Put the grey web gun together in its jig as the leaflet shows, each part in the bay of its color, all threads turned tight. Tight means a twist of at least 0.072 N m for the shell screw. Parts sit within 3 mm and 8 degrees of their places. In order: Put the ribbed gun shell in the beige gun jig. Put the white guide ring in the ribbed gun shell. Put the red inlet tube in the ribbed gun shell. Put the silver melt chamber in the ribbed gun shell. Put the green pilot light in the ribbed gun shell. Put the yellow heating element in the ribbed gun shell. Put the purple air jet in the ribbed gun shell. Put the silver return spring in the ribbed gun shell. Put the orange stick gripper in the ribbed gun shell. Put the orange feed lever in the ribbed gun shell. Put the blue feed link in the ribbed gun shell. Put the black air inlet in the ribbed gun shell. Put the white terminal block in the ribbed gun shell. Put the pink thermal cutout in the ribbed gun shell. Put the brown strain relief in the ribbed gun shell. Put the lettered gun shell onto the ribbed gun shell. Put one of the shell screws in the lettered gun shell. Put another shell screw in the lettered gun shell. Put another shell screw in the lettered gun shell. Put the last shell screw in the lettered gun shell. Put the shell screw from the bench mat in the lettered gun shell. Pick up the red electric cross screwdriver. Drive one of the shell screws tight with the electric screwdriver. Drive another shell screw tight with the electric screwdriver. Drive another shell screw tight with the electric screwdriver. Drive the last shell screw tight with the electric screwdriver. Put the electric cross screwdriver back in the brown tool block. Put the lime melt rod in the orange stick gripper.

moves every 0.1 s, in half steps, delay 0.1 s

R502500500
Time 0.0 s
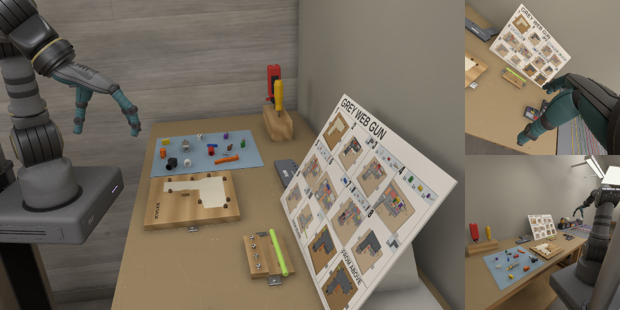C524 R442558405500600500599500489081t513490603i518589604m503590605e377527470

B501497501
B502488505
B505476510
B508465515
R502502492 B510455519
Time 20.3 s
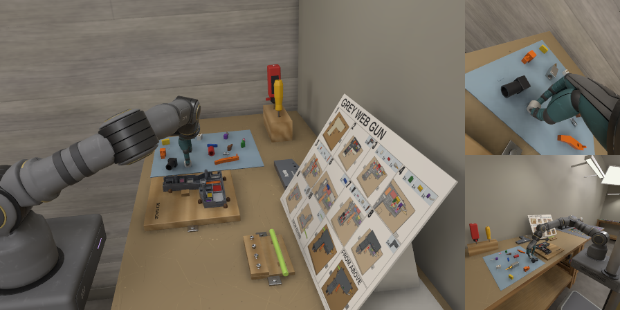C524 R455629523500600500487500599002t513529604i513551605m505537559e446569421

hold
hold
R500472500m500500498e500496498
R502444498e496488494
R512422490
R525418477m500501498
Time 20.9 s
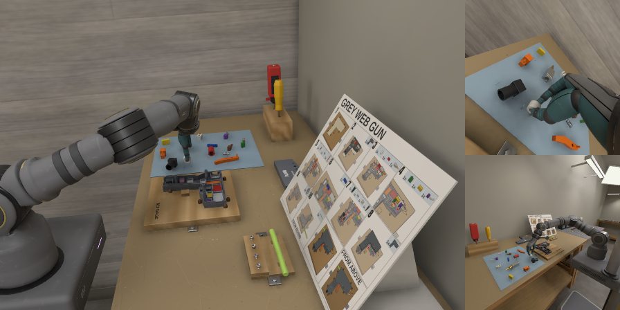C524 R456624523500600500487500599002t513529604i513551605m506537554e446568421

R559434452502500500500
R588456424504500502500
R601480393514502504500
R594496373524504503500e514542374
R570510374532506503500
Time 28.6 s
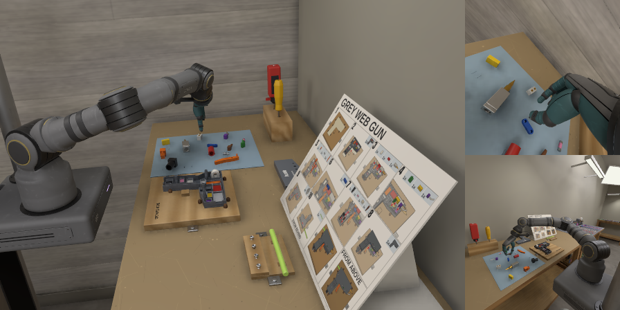C524 R464617559500600500490500599010t513523604i513556606m506537562e432569464

B497534500
B498524500
B499512500
hold
hold
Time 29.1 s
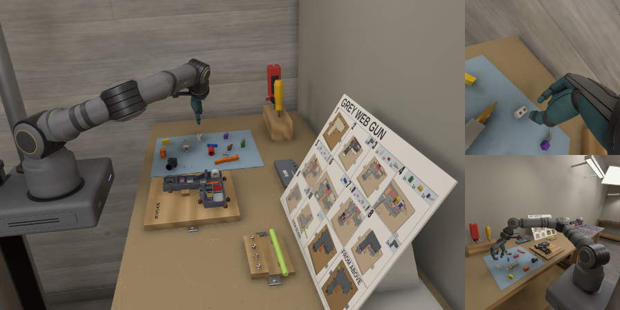C524 R460617575500600500490500599010t513523604i513556606m506537562e429569480

hold
R500500502
hold
hold
R527494481t500497500i500503500
R553492459t500491500i500509500
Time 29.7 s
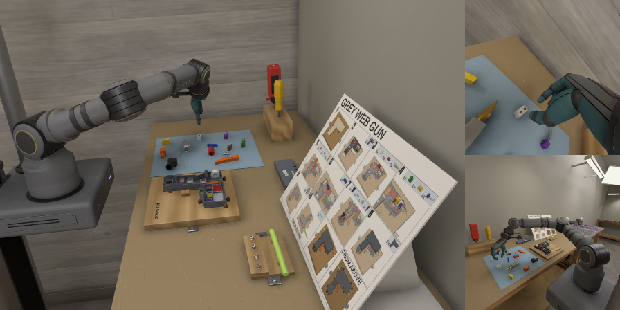C524 R460617575500600500490500599010t513523604i513556606m506537562e429569480

R564496416t500488500i500512500
R555506380
R536516359e477518407
R522526359e471522405
R511542396
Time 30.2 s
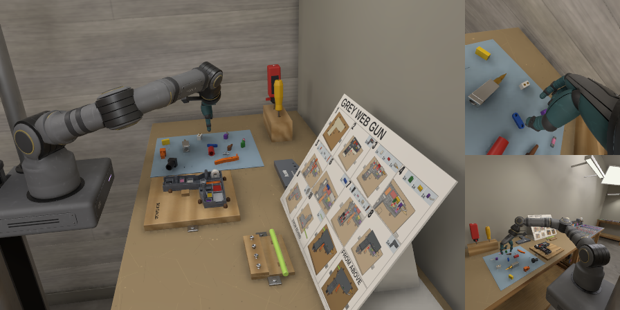C524 R470618557500600500490500599027t512512605i513567606m506537562e427572470

R504552438
R501542474
hold
hold
hold
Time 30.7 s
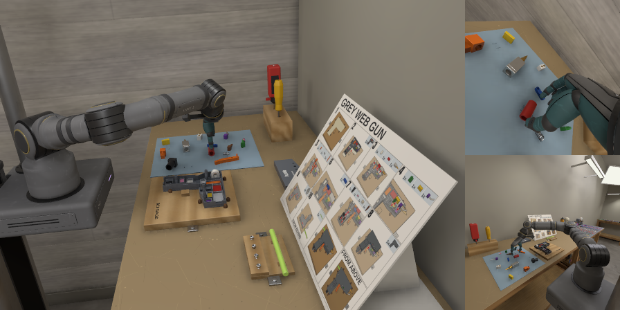C524 R472626544500600500490500599028t512511604i513568606m506537562e424576460

hold
R500514500498498500500
R500526498
R500534498
R500532500500498500500
R500522500
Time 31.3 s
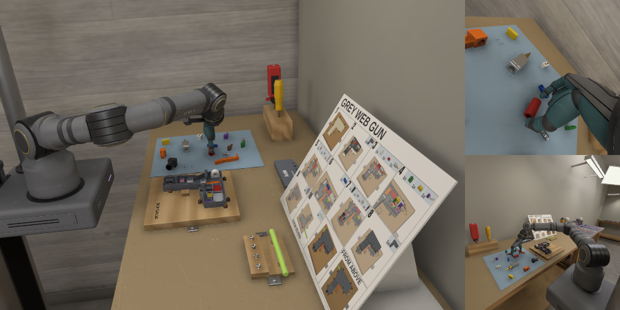C524 R472628543500600500489500599028t512511604i513568606m506537562e425577461

hold
hold
hold
Rt500506500i499495500
hold
Ri500495500
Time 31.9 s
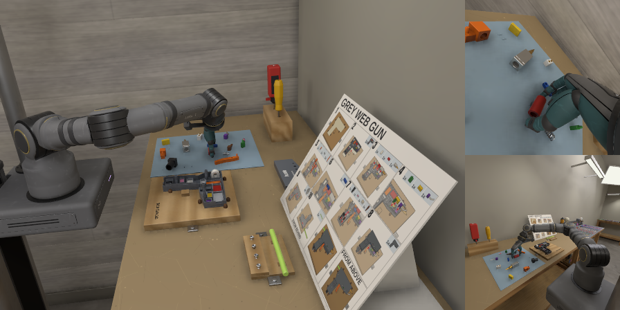C524 R472632543500600500488500599028t512511604i513568606m506537562e425578461

Rt500504500i500494500
Rt500504500i500494500
Rt500504500i500494500
Rt500504500i500494500
Rt500501499i500497499
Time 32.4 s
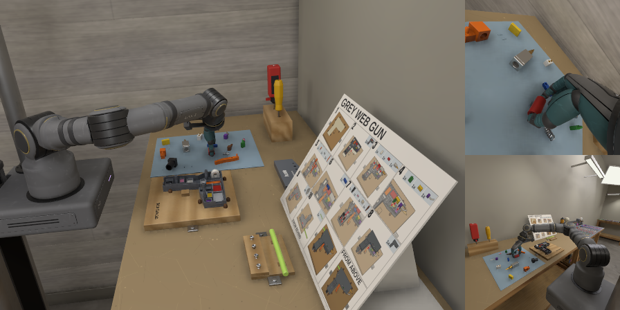C524 R472632544500600500488500599016t513519605i512559606m506537562e425578461

Rt500504499i501495498m500500499
Ri501495499m500500497
Rt501506499i501495499
Rm500500497
hold
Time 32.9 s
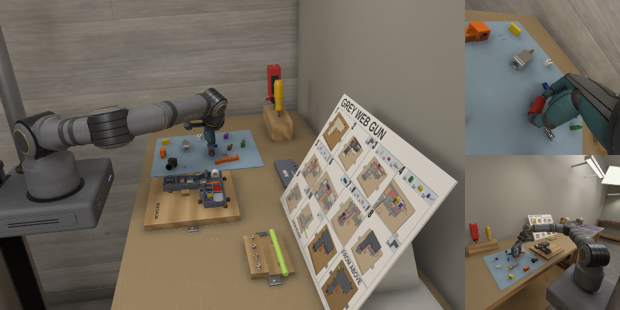C524 R472632544500600500488500599015t512519604i513556605m506537560e425578461

hold
R500474500
R500448498500502500500
R500426494500508500500e488468494
R502422484500520500500e480462485
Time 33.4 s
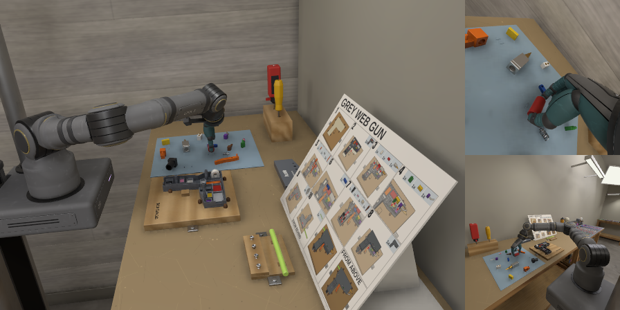C524 R472627543500600499489501599014t513519604i513556605m506537558e425577461

R503436466498546500500e459448465
R506454446498574500500
R508470430498594500500
R510478422498604502500
R510484418498608502500
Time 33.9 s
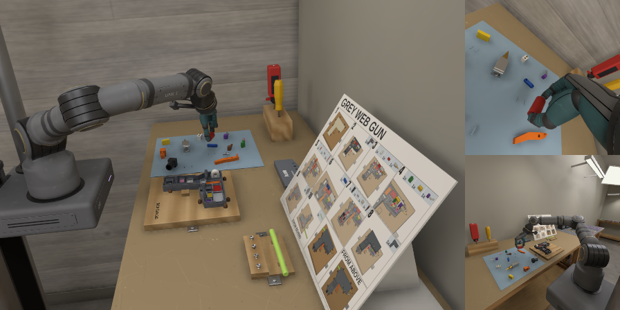C524 R473616536500600498525502597014t513519604i513556605m506537558e415564454

R510486418498610504500e401378531
R510486418498612504500e404382563
R510488418498612504500e413392590
R512492418498612502500e425408610
R512496418498612502500
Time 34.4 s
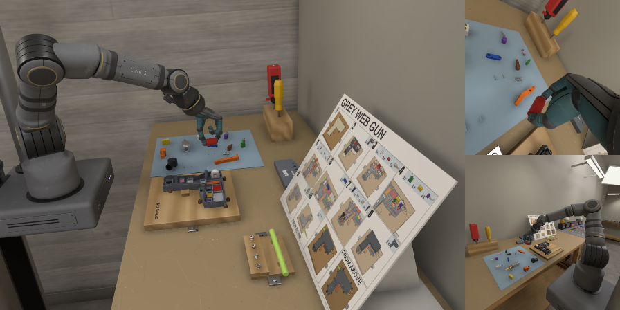C524 R475613517495600498590505543014t513519604i513556605m506537558e395540461

R512498418500612502500
R512500418500612502500
R512502418500612502500
R512506418500610502500e528508515
R512512418500612502500e544518495
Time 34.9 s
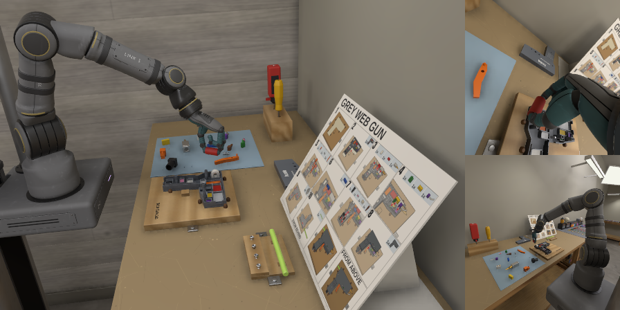C524 R477614500493600503593507465014t513519604i513556605m506537558e388530480

R510516416500612502500e556526484
R510518418502612502500
R510520420502608502500
R508522428502596502500
R506524442500578502500
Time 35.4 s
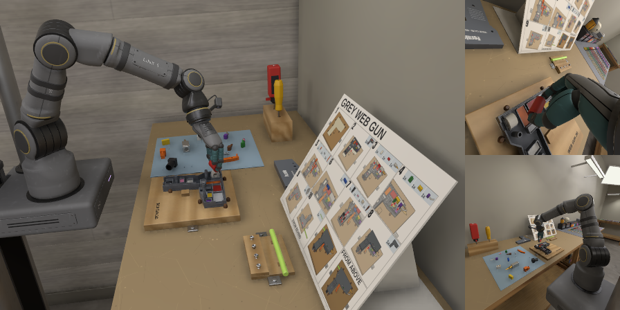C524 R479617483497600509540510409014t513519604i513556605m506537558e398535478

R503532462500552502500
R501536480
R500528492500510500500
R500516498
hold
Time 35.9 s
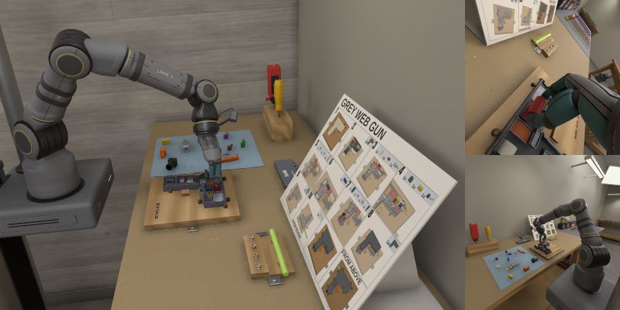C524 R479622477499599510511510401014t513519604i513556605m506537558e406540477

hold
hold
R500506500
R500512500
R500514500
R500512500
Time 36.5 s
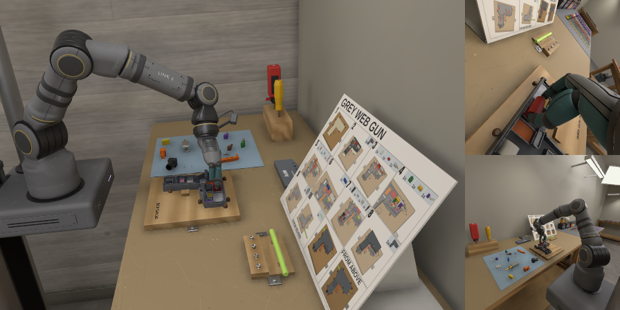C524 R479624477499599510511510401014t513519604i513556605m506537558e407540477

R500508500
hold
R500502498
R502500496
R502502494498502500500
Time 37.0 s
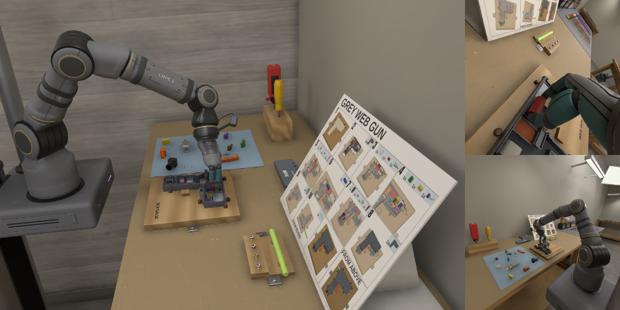C524 R479626477499599510511510401014t513519604i513556605m506537558e407541476

R502502496
R500502498494500500500
R500502500490500498500
R500502502488500498500
R500502502488500498500
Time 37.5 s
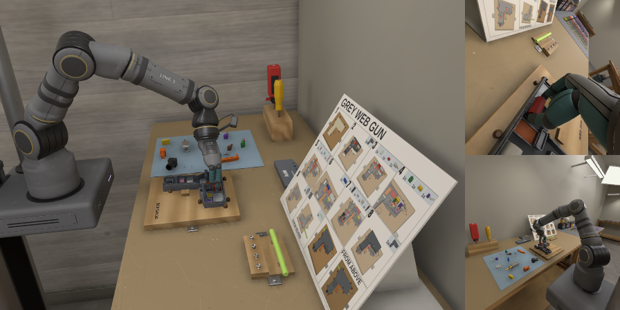C524 R479626477500600507511507401014t513519604i513555605m506537558e408541477

R500502502490500500500
R500502502
R500502502496500500500
hold
hold
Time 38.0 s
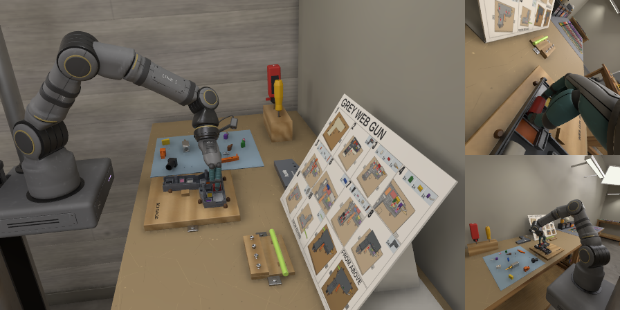C524 R479626477500600500511500401014t513519604i513555605m506537558e409542479

hold
Rt501503500i500499500
Rt500499500i500499500
Ri500501500
Rt500498500i500502500
Rt500498500i500503500
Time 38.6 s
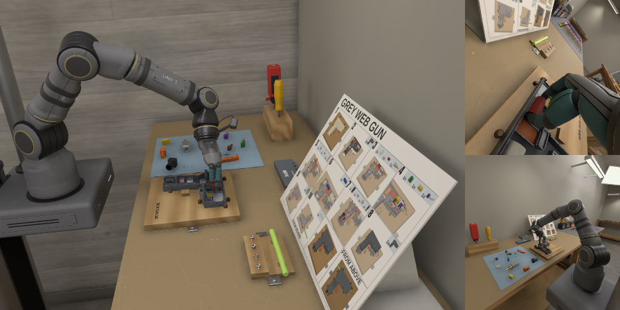C524 R479626477500600500511500401016t513518604i513556605m506537558e409542479

Rt500497500i500504500
Rt500492500i500510501m500500502
Rt499491500i499513501m500500503
Rt499491500
Rt499491500i500503500m500500502
Rt499491500i500499500
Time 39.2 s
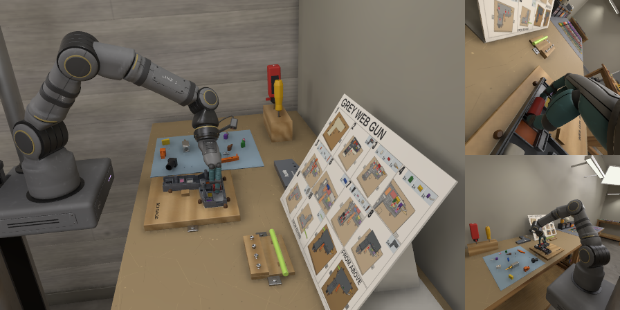C524 R479626477500600500511500401024t513515604i513568605m506537561e409542479

Rt499490501i500498500
R500486504500498500500e496496494
R500460504500496500500t499490501e484488496
R500448510500476500500t500497500m499500501
R499456520500444500500t500505500
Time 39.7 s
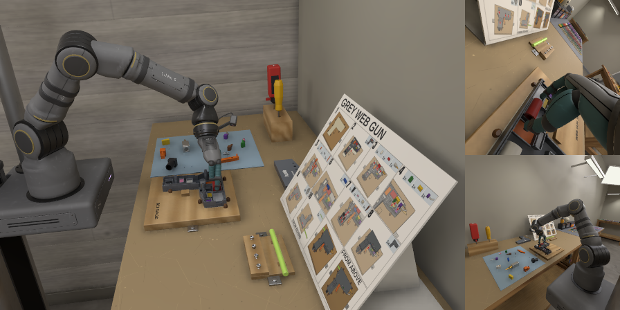C524 R479623477500600500512500401033t512506605i513567605m506537562e408541478

R497472530500414500500t501505500i500495500
R497484538500396500500t500510500
R495490542500388500500t500503500m500500499
R495492544500384500500m501500500e428468506
R493492546500382500500t500503500e438476502
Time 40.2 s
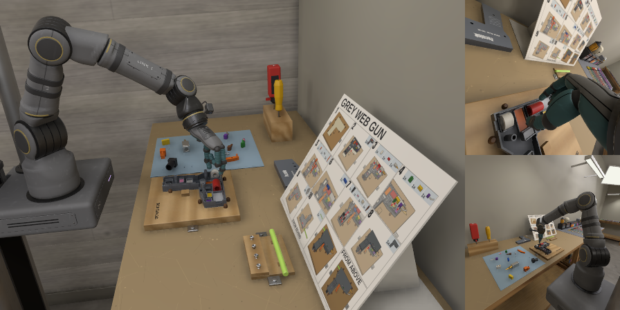C524 R479618484500600500570500428023t512514605i513562605m505536562e395533480

R491494548500382500500t501505499i501495499m500500499e450486487
R487496552502382500500t500502500i500499500m499500500e467498459
R486498554502382500500t500501500i500501500e483520410
R484496558502382500500m500500501e502550358
R484492562502382498500t500501500
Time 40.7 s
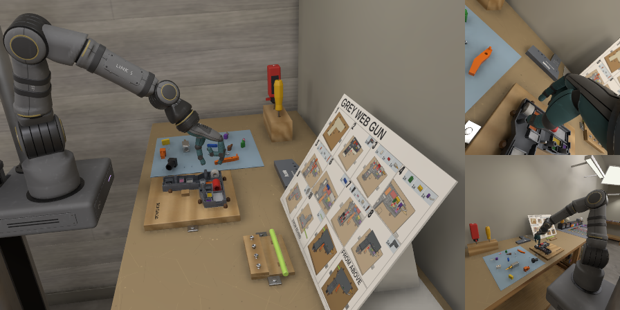C524 R476618495498600499600502506020t513516605i513561605m505536562e386530475

R480490567504382498500
R474494569504382498500
R470498573504380500500
R468502575502380500500
R466504577502380500500
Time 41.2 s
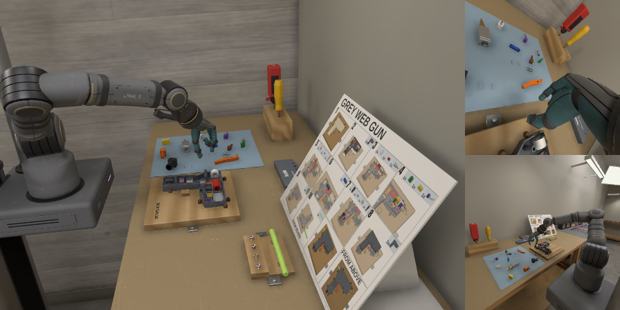C524 R471617510500600499561501579020t513517605i513562605m505536562e393552445

R466504577502382500500
R464504579502382500500e601586537
R464504577500382500500
R464504579500382502500
R464504577500382500500
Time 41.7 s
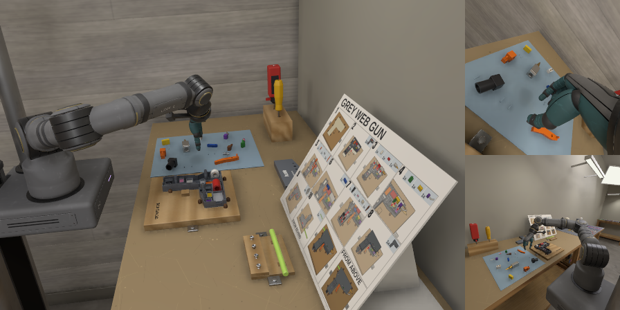C524 R464618524500600500489500599020t513517605i513562605m505536562e412572446

R464504577500382500500
R464504577500382500500e572524628
R464502577500382500500e560520638
R464502579500382500500
R464506577500384500500e526492651
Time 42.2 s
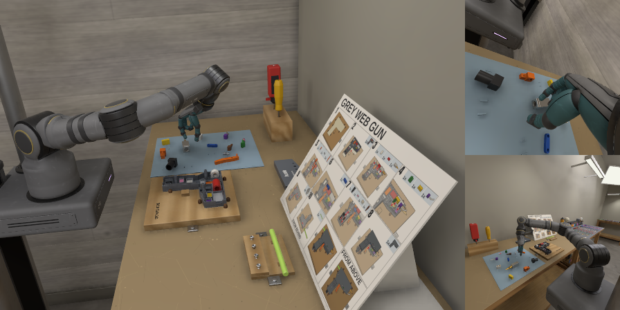C524 R456619542500600500413500549020t513517605i513562605m505536562e429578470

R466510573500390500500e506472646
R472520559500410500500e495470622
R481536539500440500500e490478580
R491542518500468500500e493490542
hold
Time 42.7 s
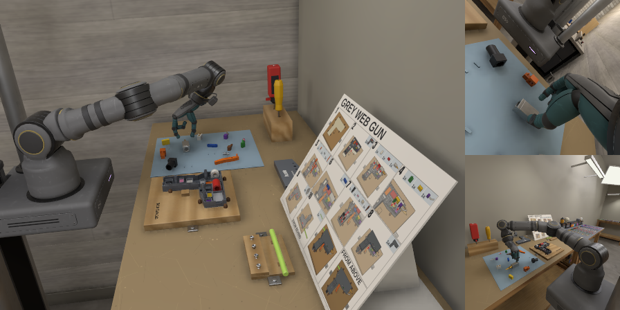C524 R450623555500600500401500485020t513517605i513562605m505536562e431575497

R500514500
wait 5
R500498498
hold
hold
R500512500
